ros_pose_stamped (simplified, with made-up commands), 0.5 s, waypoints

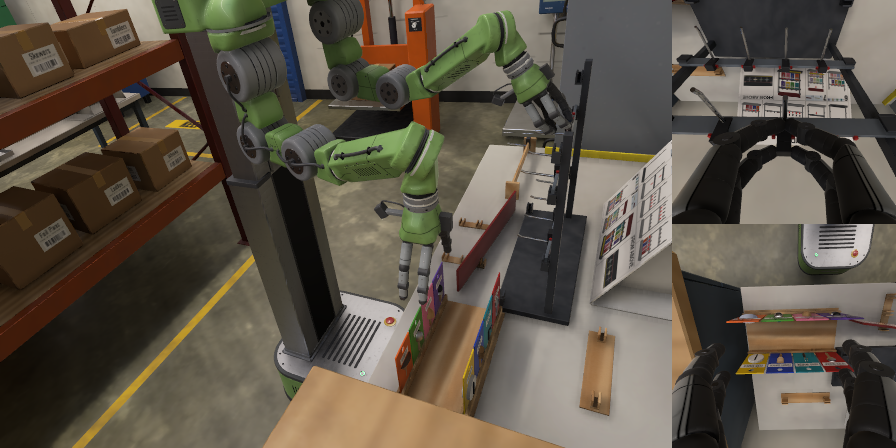R 501 -350 255, 0 0 -100, 0 100 0, 126, tips 18 -74 147, 18 74 147, -18 74 147, -18 -74 147. L 670 81 360, 57 0 -82, 0 100 0, 0, tips 19 7 144, 18 -6 143, -18 -14 146, -18 15 146. Base. Camera 761 -995 863, -47 68 -56, 87 46 -17
right_pose: {position: {x: 0.5013, y: -0.3503, z: 0.2547}, orientation: {x: 0.000, y: -1.000, z: 0.000, w: 0.001}}
right_gripper: {position: 0.1261}
right_thumb: {thumb_x: 0.0184, thumb_y: -0.0738, thumb_z: 0.1467}
right_index: {index_x: 0.0184, index_y: 0.0737, index_z: 0.1467}
right_middle: {middle_x: -0.0184, middle_y: 0.0737, middle_z: 0.1467}
right_ring: {ring_x: -0.0184, ring_y: -0.0737, ring_z: 0.1467}
left_pose: {position: {x: 0.6704, y: 0.0811, z: 0.3596}, orientation: {x: 0.003, y: 0.954, z: 0.001, w: 0.300}}
left_gripper: {position: 0.0000}
left_thumb: {thumb_x: 0.0185, thumb_y: 0.0072, thumb_z: 0.1442}
left_index: {index_x: 0.0184, index_y: -0.0062, index_z: 0.1433}
left_middle: {middle_x: -0.0184, middle_y: -0.0144, middle_z: 0.1465}
left_ring: {ring_x: -0.0184, ring_y: 0.0148, ring_z: 0.1464}
base: {forward: 0.0000, left: 0.0000, turn_left: 0.000}

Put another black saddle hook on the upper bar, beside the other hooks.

right_pose: {position: {x: 0.5010, y: -0.3503, z: 0.2549}, orientation: {x: 0.000, y: -1.000, z: 0.001, w: 0.001}}
right_index: {index_x: 0.0184, index_y: 0.0736, index_z: 0.1467}
right_middle: {middle_x: -0.0184, middle_y: 0.0736, middle_z: 0.1467}
left_pose: {position: {x: 0.6712, y: 0.0812, z: 0.3518}, orientation: {x: 0.003, y: 0.967, z: 0.001, w: 0.254}}
left_gripper: {position: 0.0006}
left_thumb: {thumb_x: 0.0185, thumb_y: 0.0042, thumb_z: 0.1428}
left_index: {index_x: 0.0184, index_y: -0.0024, index_z: 0.1420}
left_middle: {middle_x: -0.0184, middle_y: -0.0009, middle_z: 0.1415}
left_ring: {ring_x: -0.0184, ring_y: 0.0013, ring_z: 0.1414}
base: {forward: -0.0001, left: -0.0001, turn_left: 0.000}
